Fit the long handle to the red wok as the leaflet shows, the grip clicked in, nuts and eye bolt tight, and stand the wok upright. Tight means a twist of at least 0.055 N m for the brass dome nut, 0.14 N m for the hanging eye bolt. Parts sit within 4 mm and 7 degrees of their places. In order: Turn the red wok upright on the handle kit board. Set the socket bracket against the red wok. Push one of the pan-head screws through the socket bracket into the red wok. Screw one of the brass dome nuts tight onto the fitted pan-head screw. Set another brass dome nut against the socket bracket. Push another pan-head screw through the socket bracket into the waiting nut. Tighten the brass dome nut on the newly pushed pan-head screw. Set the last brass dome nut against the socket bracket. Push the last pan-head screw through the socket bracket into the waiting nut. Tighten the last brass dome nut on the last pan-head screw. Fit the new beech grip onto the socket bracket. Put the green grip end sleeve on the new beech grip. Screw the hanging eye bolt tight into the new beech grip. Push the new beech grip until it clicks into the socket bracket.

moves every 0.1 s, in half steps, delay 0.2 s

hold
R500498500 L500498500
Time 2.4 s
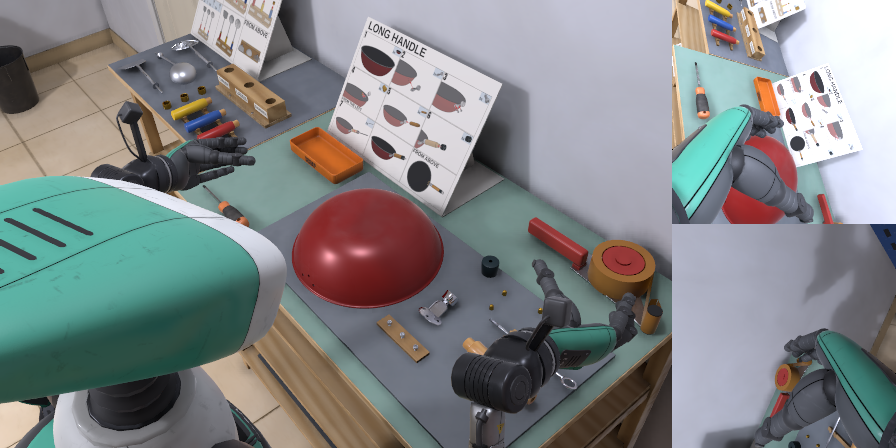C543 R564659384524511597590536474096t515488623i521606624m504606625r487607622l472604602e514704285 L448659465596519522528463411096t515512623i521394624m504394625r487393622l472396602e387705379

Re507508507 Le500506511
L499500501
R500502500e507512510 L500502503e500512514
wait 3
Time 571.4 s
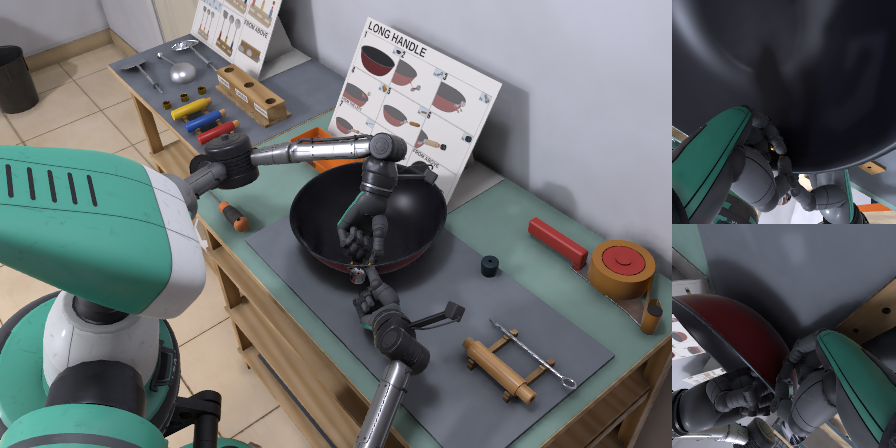C543 R496719450461472588511593534000t519536607i520555609m506545563r490543556l478542551e469722326 L497718451497538408552422466000t518463606i519444606m507456564r491459557l479459552e431694507

L497504500499528432500
L497504500500522448500
L497502500501510475500
hold
hold
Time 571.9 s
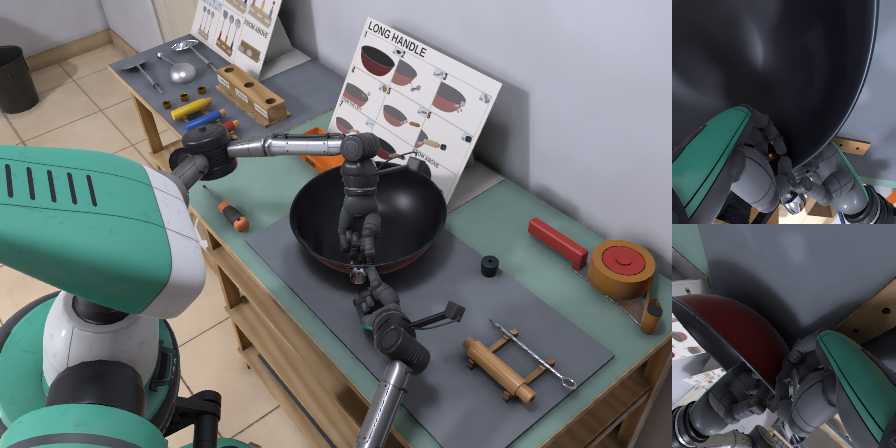C543 R496718450461472588511593534000t519536607i520555609m506545563r490543556l478542551e469722326 L497718451497538408503408462000t518463606i519444606m507455563r490458556l478459551e419691512

L500504500498512472500
L500504500497524445500
L500504500499528432500
L500504500499526435500
L500504500500516459500
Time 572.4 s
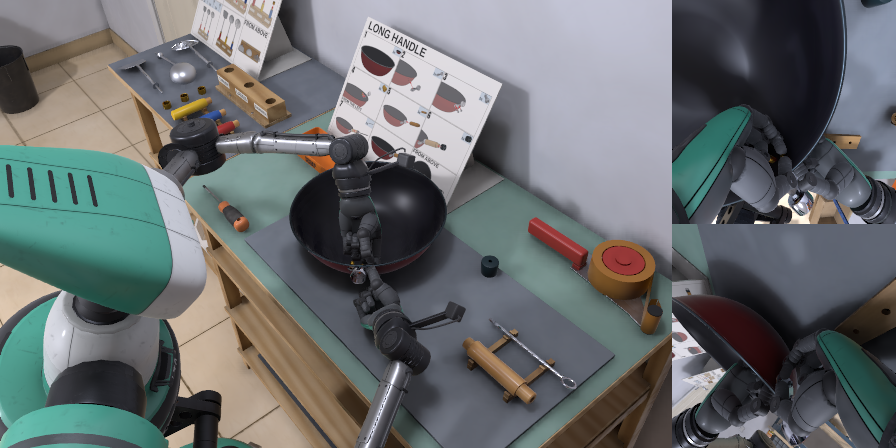C543 R497719450461472588511593534000t519536607i520555609m506545563r490543556l478542551e469721326 L497718451497538407478409464000t518463606i519444606m507455563r490458556l478459551e412688514

hold
Rt502508495i500491495 L500504500500500497500
hold
hold
Lt502482487i503515489r500499500
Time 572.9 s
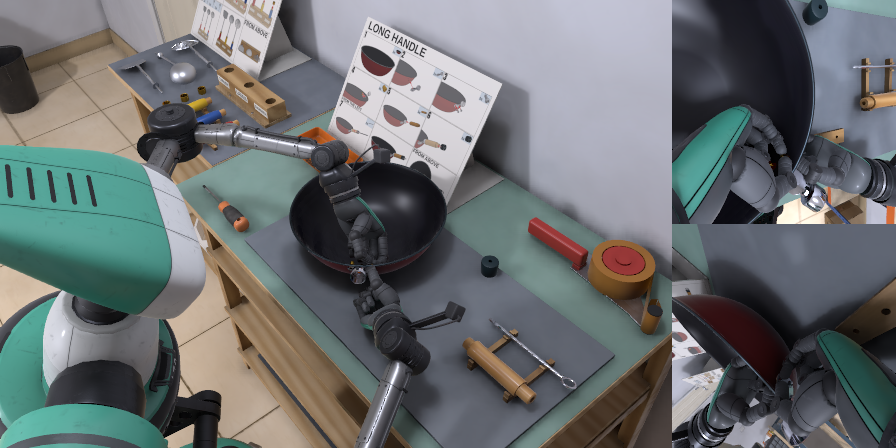C543 R497718450461472588511593534000t519536607i519555609m506545563r490543556l478542551e469722326 L497719451497538408448421469000t518463606i519444606m507455563r490458556l478459551e404681515

Lt501493496i501506497
Lt500501500i500499500r500501500
Lt500501500r500501500
Lt500502500i500497500
L497500500
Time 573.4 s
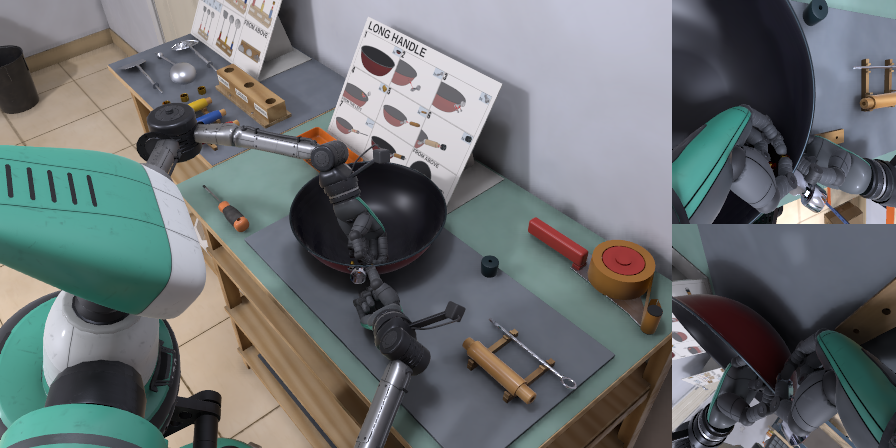C543 R497719450461472588511593534000t519536607i519555609m506545563r490543556l478542551e469722326 L497719451497538408448421469000t518464606i519445606m507455563r490457556l478459551e404681515

L497500500500498506500
L497498500499486537500t500501500
L499498499501470571500e567552489
L500498500503464588500
L501496499504464592500
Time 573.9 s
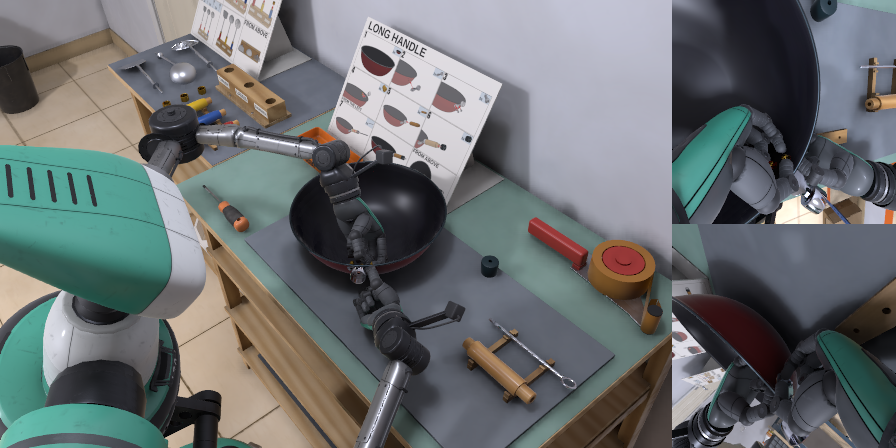C543 R496718450461472588511593534000t519536607i519555609m506545563r490543556l478542551e469721326 L497719451497537407458415467003t519466606i519442606m507455563r490458556l478459551e406683515

L500496497503464593500i499499501m500501502r500500502l500501501
Rt501508496i502492495 L499496496503466588500t499500500m500501505r500500503l500500503
L497498497503478555500i499499501m500501507r500501503l500501503
L499498499501492521500i499499501m500500506r500501506l501501506
Lm500500505
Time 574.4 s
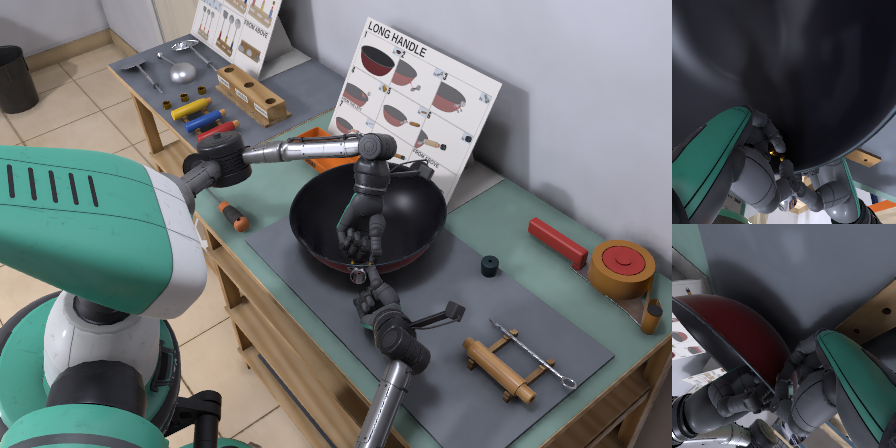C543 R497718450461472588511593534000t519536607i519555609m506545563r490543556l478542551e470722326 L497718451497538408549420466003t518467606i519441607m507456566r490458559l478459553e430695507

Li500499501m500500502
Li500499501m500500502
Lt500495500i500503501m500500503r500500502l500501502
Li500504500
Lt500498500i500505500
Lt500502500i501505500
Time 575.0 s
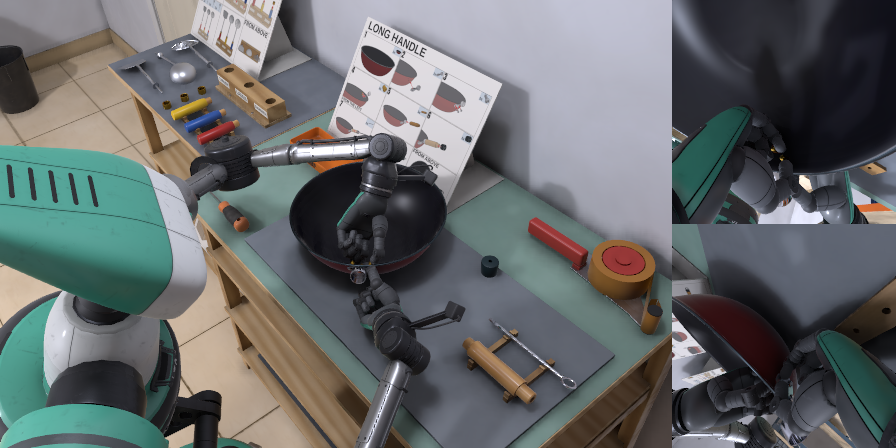C543 R497718450461472588511593534000t520536607i520555609m506545563r490543556l478542551e469722326 L497718451497538407552422466003t518466606i518441608m507457573r490459564l479461558e431695507

Li501505500
Lt500498498i500503498
Lt502486492i502510492m500500498r500500498l500499498
Lt502481489i503514489m500500497r500500497l501500497
Lt501487493i502510493m500500497l501499497
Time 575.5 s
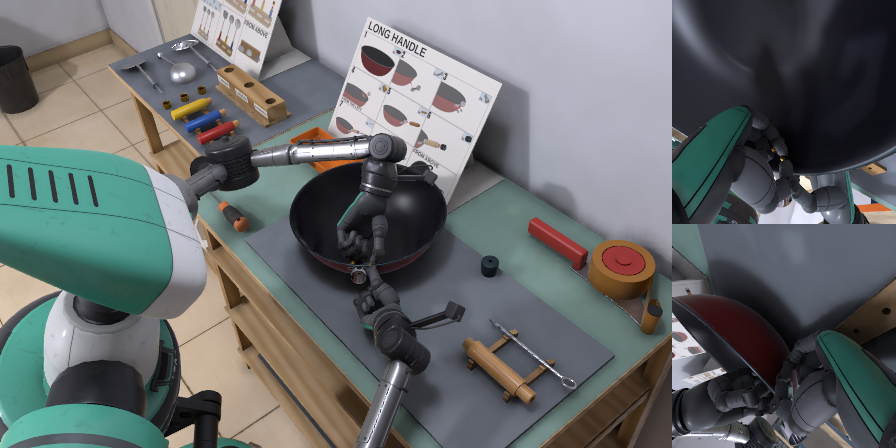C543 R497718450461472588511593534000t519536607i520555609m506545563r490543556l478542551e470722326 L497718451497538407552422466000t518466607i519446608m507457575r490459566l479461560e431695507

Lt502485492i503513491m500500497r500500497l501499497
Lt501488494i502511493m500500497r500500497
Lm500500497l500500498
Lt501487493m500500497r500500497l500500498
Lt502484491i503514490m500500497l500500498
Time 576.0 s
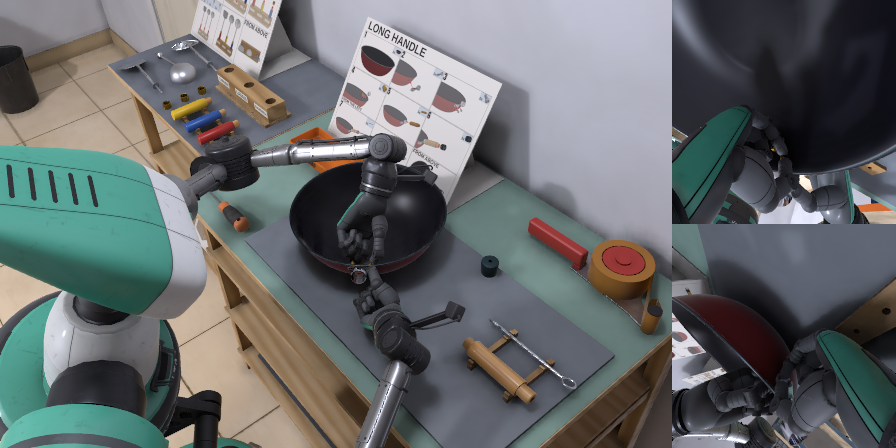C543 R497718450461472588511593534000t519536607i520555609m506545563r490543556l478542551e469722326 L497718451497538408552422466000t518464606i519446608m507457570r490459561l479460555e431695507

L499500499500504489500t502482488i504517487m500500497r500499497l500499498
Rt500507496i501491494 L499500499498516463500t503479486i505519485m500500497l500499498e468486516
L499500501499524441500t502482489i504516488m500500497r500499498l500499498
L499502501499526432500t501486492i503513491m500500497r500499498l500499498
L497502500500524442500t501485491i503514490m500499498
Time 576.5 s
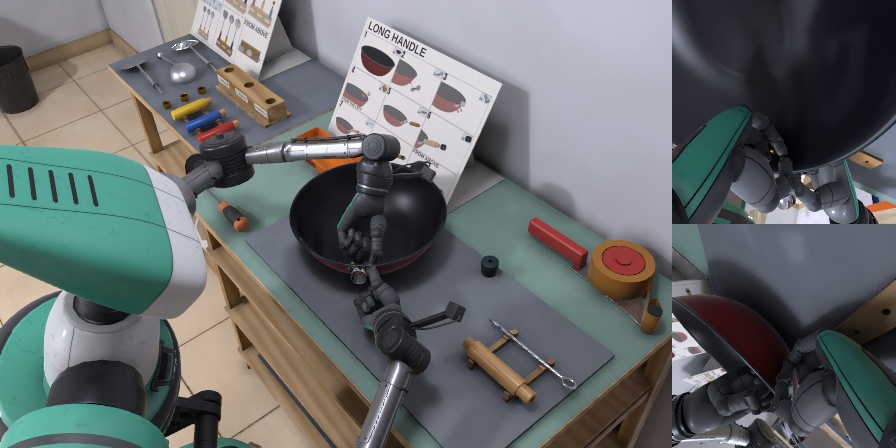C543 R497718450461472588511593534000t519536607i520555609m506545563r490543556l478542551e469722326 L497718450497538407535413464000t518464606i519446608m507457565r490459557l478459552e428694508

L497500500500514467500t502482488i504517487r499499499
Lt502479486i505519485m500499500r499499500
L500500500
hold
L500500500499504490500t502478485i505520484
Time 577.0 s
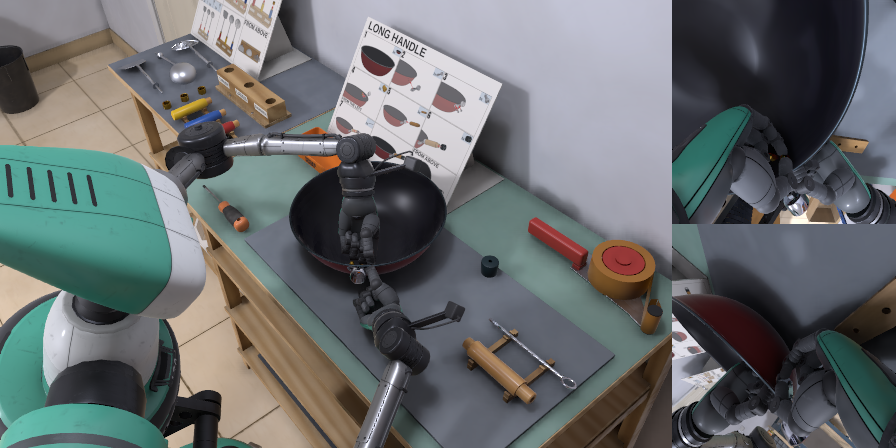C543 R496719450461472588511593534000t519536607i520555608m506545563r490543556l478542551e469722326 L497719451497538408499407462000t519464606i519446608m507456563r490457556l478458550e418690512

L500500500500514465500t501482488i504517487m500499499r500499499
L500502500499524441500t501483489i504516488
L500502500499528432500
L500502500499524441500t501481487i504518486
L500500500500512467500t502478485i505520484m500500501
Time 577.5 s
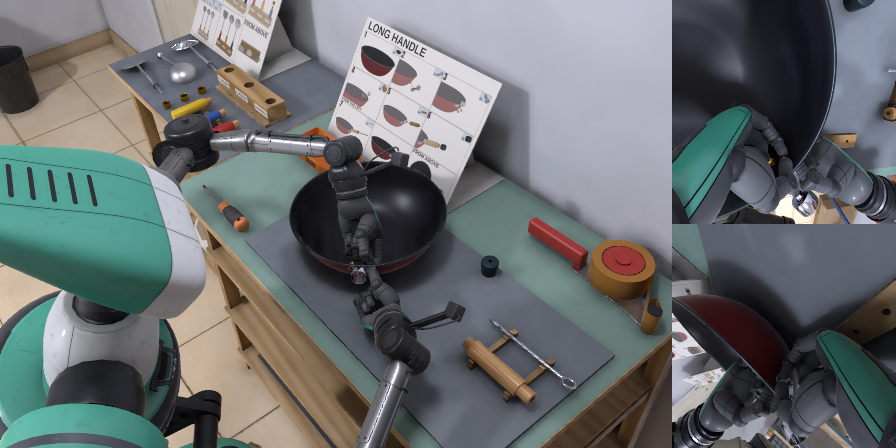C543 R497719450461472588511593534000t519536607i520555608m506545563r490543556l478542551e469721326 L497719451497538408468412465000t519464606i519446608m507455562r490457555l478458550e411687514

L499500499499504490500t502476483i505521482
Lt503475481i506522480
hold
Lt501484490i503515490
Lt500497499i501503499
L500500500t500501500i500499500
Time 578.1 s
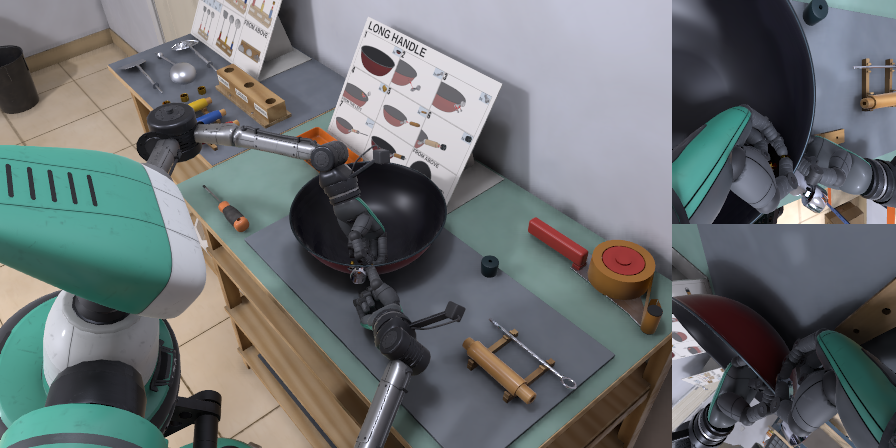C543 R497719450461472588511593534000t519536607i520555608m506545563r490543556l478542551e469722326 L497719451497538408448421469000t519464606i519446608m507454563r490457555l478458550e404681515

Lt500502500i500498500
L499500499t500502500i499497500
Lt500502499i499497500
Lt500503499i499496500
Lt500502500
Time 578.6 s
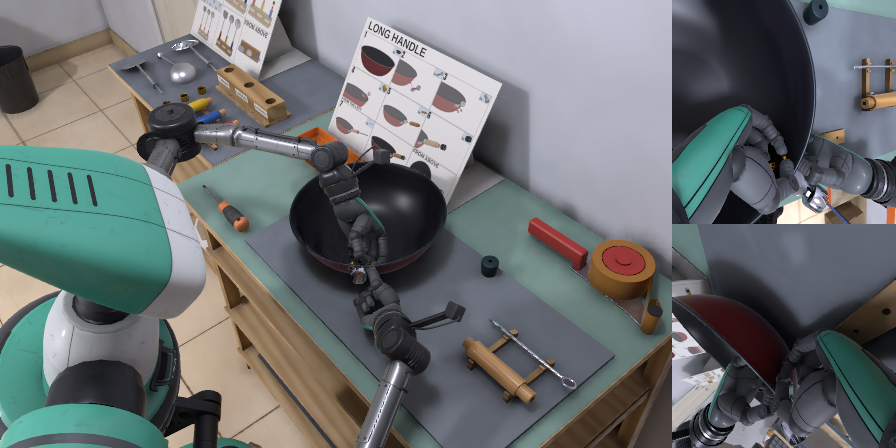C543 R497719450461472588511593534000t519536607i520555608m506545563r490543556l478542551e469721326 L497719451497538408448421469003t519467607i519444607m507454563r490457555l478458550e404681515

L500498500500494514500t500500501i500497501
L499498499501480548500
L499498499502468578500t500499500i500498501
L499498499503464591500e591554477
L499496499501462592500r500500501
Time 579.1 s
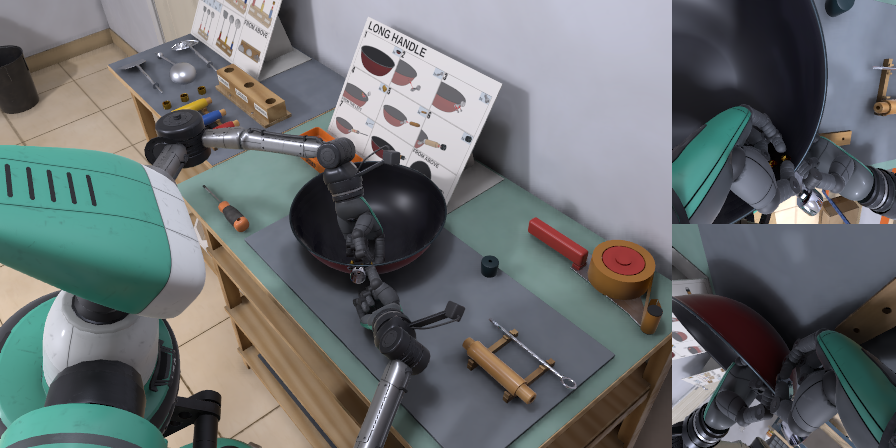C543 R496718450461472588511593534000t519536607i520554608m506545563r490543556l478542551e469721326 L497719451497538407470411465006t519468607i519440608m507454563r490457555l478458550e407684515

L499496499503462593500i499500500
L497498497503470579500m500501503r500502502l500501502
L500498497503486544500t499499500m500502507r500501504l501502505
L500498497500496514500m500502507r500500504
Lr500500503
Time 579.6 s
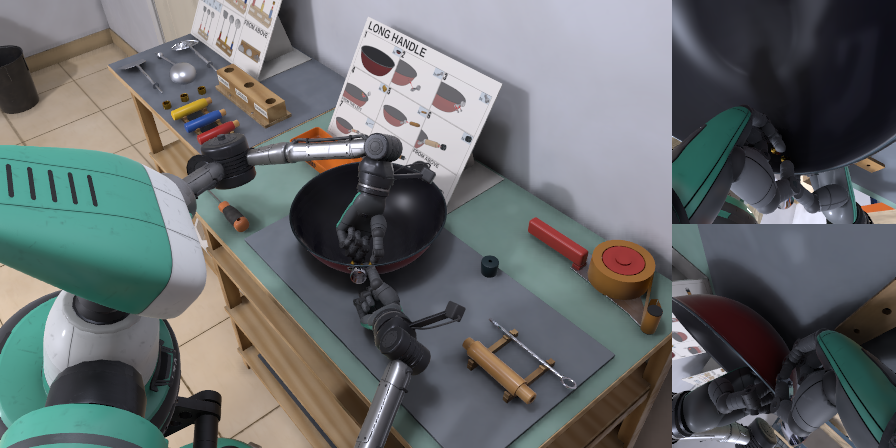C543 R497718450461472588511593534000t519536607i520554608m506545563r490543556l478542551e469721326 L497718451497538408550420466006t519468607i518440608m507455564r490458557l478459551e429695508

Lr500500502l500500502
L499498499
Rt501509496 Lr500501501
Rt501511494i501489493 Lr500501501
Li500499500
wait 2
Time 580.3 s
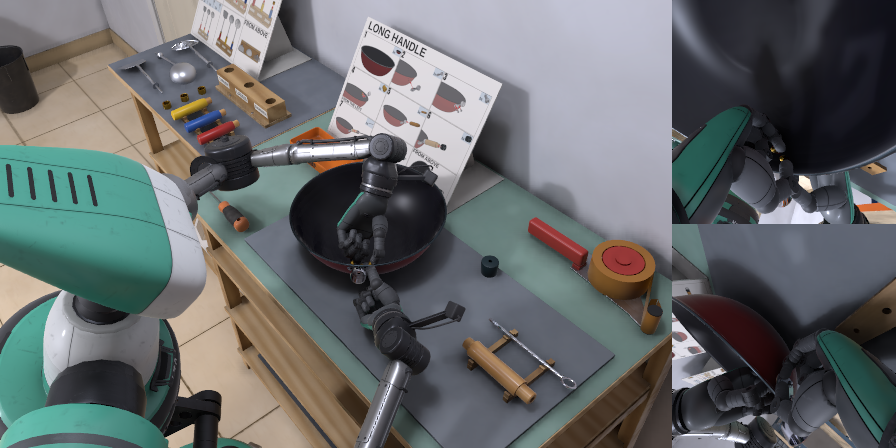C543 R497718450461472588511593534000t518536607i520555608m506545563r490543556l478542551e469721326 L497718451497538407552421466004t518467607i518440608m507457570r490459562l478460556e431695507

Lt500496500i501504500m499500504r500501504l501501503
Lt500495500i501505500
Li500505500
Lt500502500i500505500l500500501
Li500505500
Li501505499
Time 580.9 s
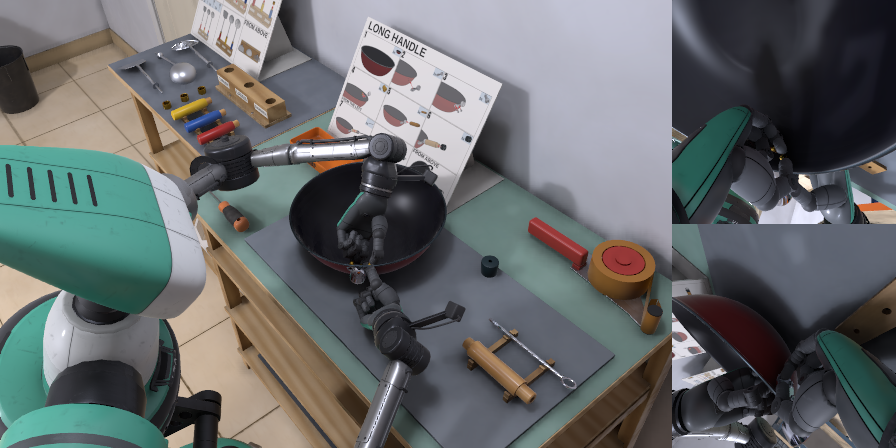C543 R497718450461472588511593534000t518536607i519555608m506545563r490543556l478542551e469721326 L497718450497538407552421466000t518464607i519443608m506457574r490460566l479461559e431695507

Lt500493496i501506496m500499499r500500499l500500499
Rt502509495i502491495r499500499 Lt502482489i503515488m500500497r500500497l500500498
Rt502506497i501494497 Lt503477485i505519484l501500497
Rt502505497i501495497 Lt502482489i504516488m500500497r500500497l501499497
Rt501505497 Lt502485492i503514491m500500497r500500497
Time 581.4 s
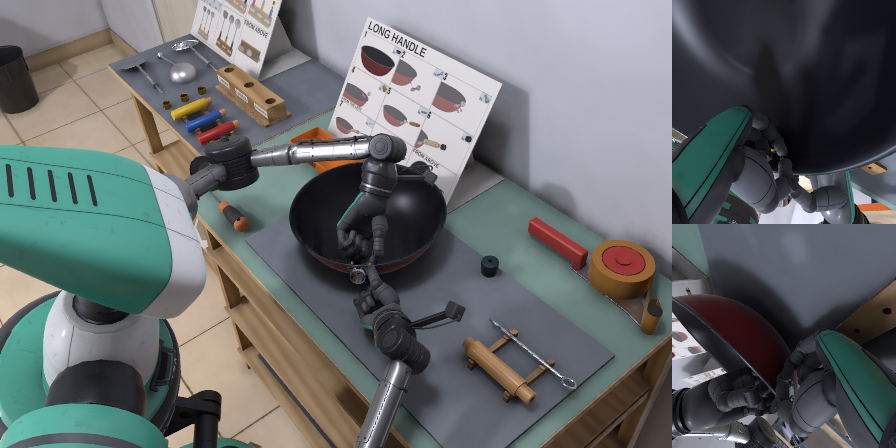C543 R497718450461472588511593534000t518536607i519555608m506545563r490543556l478542551e469721326 L497718451497538407552421466000t518465606i519446608m506457572r490460564l478461558e431695507

Lt501487493i502512492m500500497r500500497l501499498
Li503512492m500500497r500500497l500500498
Ri501494497 Lm500500497r500500497l500500498
Rt501506497 Lt501486492i502513491m500500497l500500498
Lm500500497r500499497l500499498
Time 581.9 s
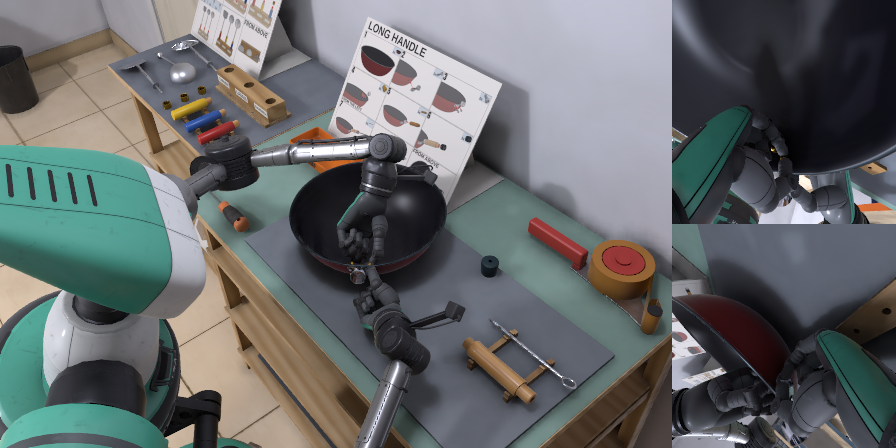C543 R497718450461472588511593534000t518536607i519555608m506545563r490543556l478542551e469721326 L497718451497538407552421466000t518465606i519446608m506457567r490460560l479460554e431695507

Rt501505497 L499498499500504492500t502487493l500499498
L499500499501514466500m500499498
Rt501506497 L499500499499522443500t501487493r500499499l500499499
L497500500498526433500
L499500501498524439500t501485492i503514490m500499499r499498499
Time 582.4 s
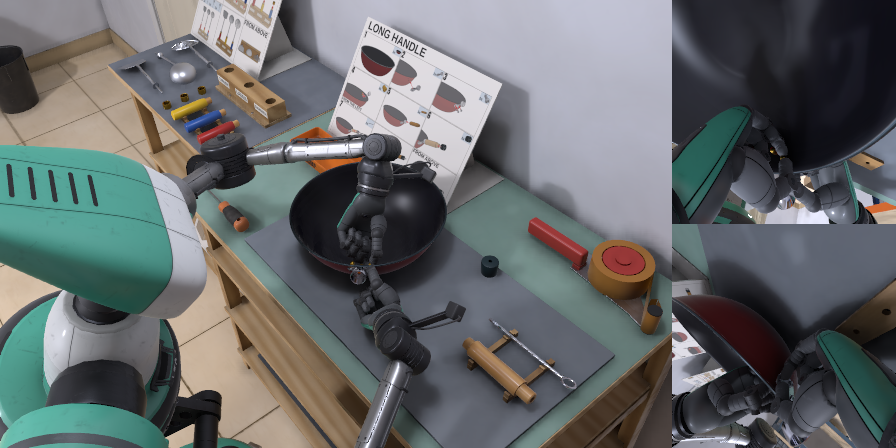C543 R497719450461472588511593534000t518536606i519554608m506545563r490543556l478542551e469721326 L497718451497538408536414463000t518465606i519446608m506456563r490459557l478459551e429695508

Rt501507496i501493496 L500500500501516463500t501482490i503517488
Rt502508496i502492495 Lt502479487i505519485
Rt502510495i502491495 Lt502477485i505521483
Rt502511494i502490494 Lt503475482i506523480
Ri501489493 Lt503474480i506524478
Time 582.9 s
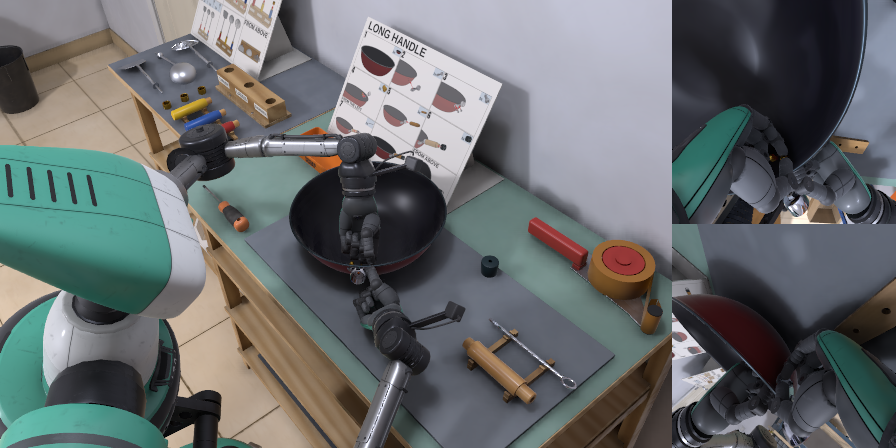C543 R497719450461472588511593534000t519536607i520554608m506545563r490543556l478542551e469721326 L497719451497539408500408461000t518465607i519446608m506455562r490457556l478458551e418692512

hold
L499500499498504486500
Rt502510494i502490494 L499500499498516460500
Rt502511493i502489493 L499502499498524439500
Rt502511494 L500502500498528433500
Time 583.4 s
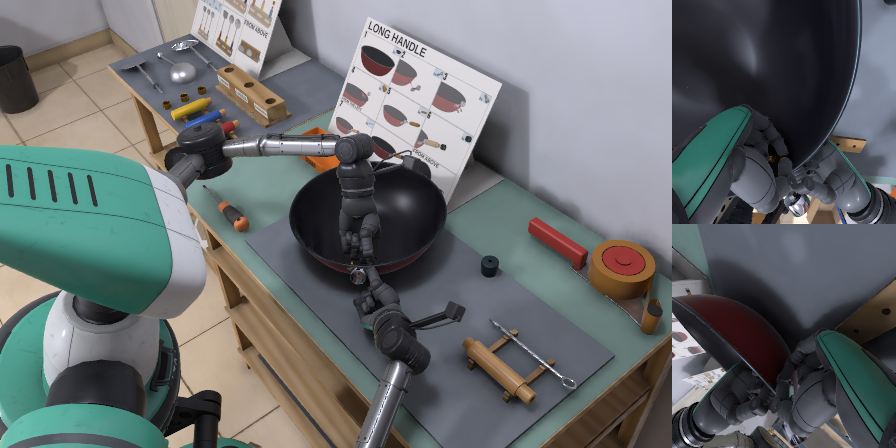C543 R497718450461472588511593534000t518536607i519555608m506545563r490543556l478542551e469721326 L497719451497538408486408463000t518464607i519446608m506455562r490457556l478458551e414690513

L500502500499524443500
L499502499499512470500
hold
L499500499499500499500
hold
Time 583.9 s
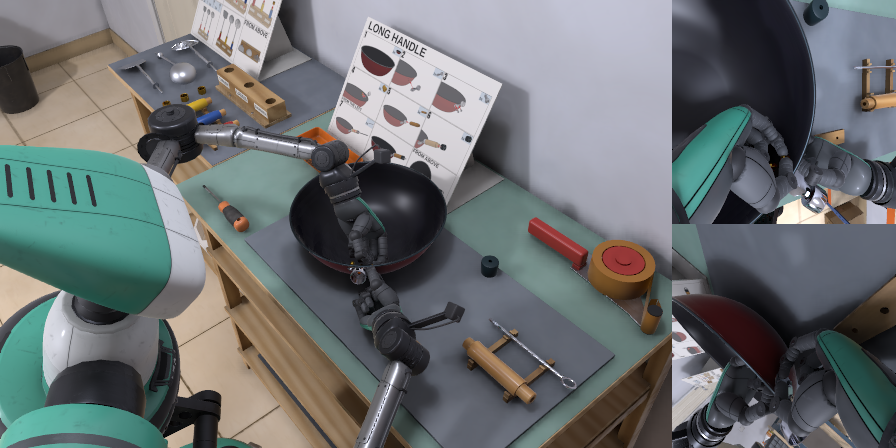C543 R496719450461472588511593534000t519536607i522554608m506545563r490543556l478542551e469722326 L497719451497538408448421469000t518464607i519446608m506455562r490457556l478458551e404682515

hold
Lt501484490i503515489
Lt500498499i500502499
L497500500t500501500i500499500
Lt500502500i500498500
Lt500503500i500497500
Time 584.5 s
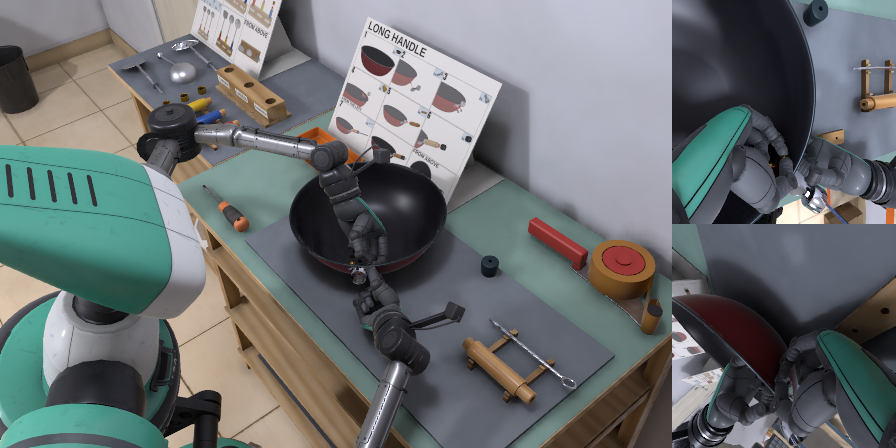C543 R496719450461472588511593534000t519536607i522554608m506545563r490543556l478542551e469722326 L497719451498538408448421469000t519464607i519446609m506455562r490457556l478458551e404681515

L499500499t500503500
Lt500503500i499494500m500501504r500501502l500501501
Lt499500500i499494500m500501506r500502506l501502505
L499498499499494517500i499494500m500500506r500501505l500501504
L499498499500480552500i499496500m500500506r500501503l500501503e548542493
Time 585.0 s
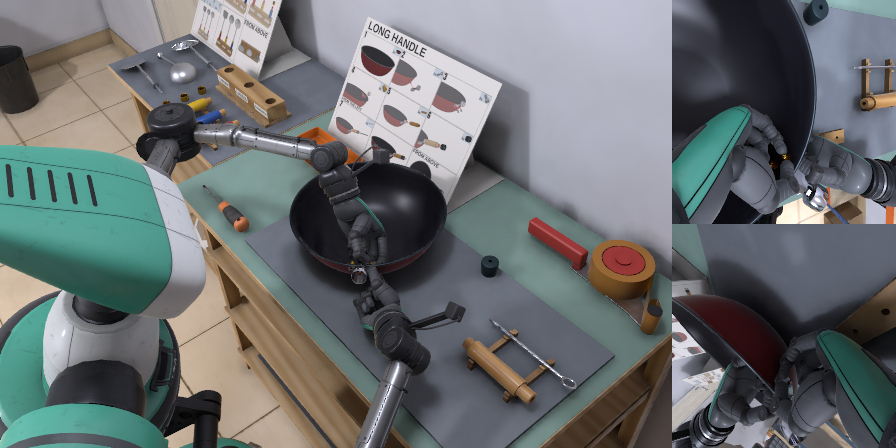C543 R497719450461472588511593534000t519536607i522554608m506545563r490543556l478542551e469721326 L497719451497538407448421469004t519468607i519443608m506455563r490457556l478458551e404681515

L499498499502468581500m500500502r500500502l501502503
Rt502512493i499489493 L499498499503464591500m500500502r500500502
L499498499504462592500i500500501m500500502r500500502l501501503
L500496497503462593500i500501501r500500502
Ri502490494 L500496497503470577500i500503500m500500502r500500502
